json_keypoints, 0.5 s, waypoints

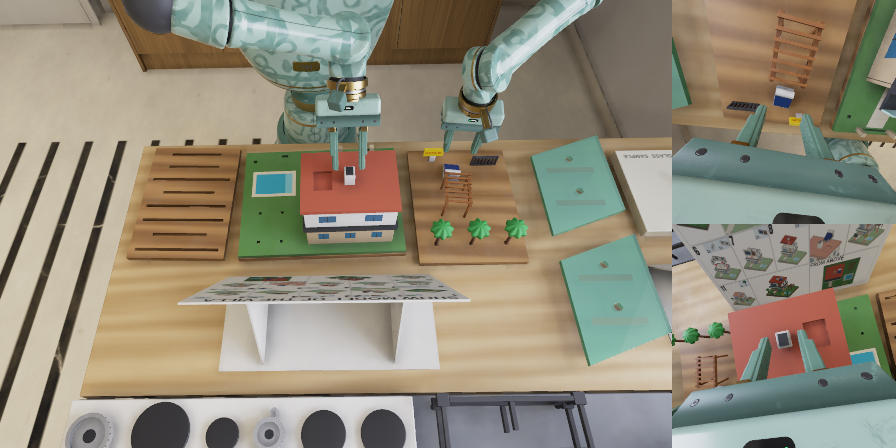R 428 88 212, 53 1 -85, 2 -100 0, 38. L 321 330 122, 0 0 -100, -12 -99 0, 48. Base. Camera 938 72 878, -49 -1 -87, 1 100 -2
{"right": {"points": [364.1, 86.5, 313.4, 427.1, 116.6, 211.6, 428.1, 58.9, 211.6]}, "left": {"points": [321.1, 330.1, 241.7, 316.5, 296.7, 121.6, 324.6, 364.1, 121.8]}, "base": [0.0, 0.0, 0.000]}

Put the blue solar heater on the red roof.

{"right": {"points": [376.4, 12.6, 342.6, 435.9, 31.2, 236.1, 425.0, -25.5, 235.8]}, "left": {"points": [322.2, 328.4, 217.1, 317.5, 294.9, 97.0, 326.5, 362.1, 97.1]}}
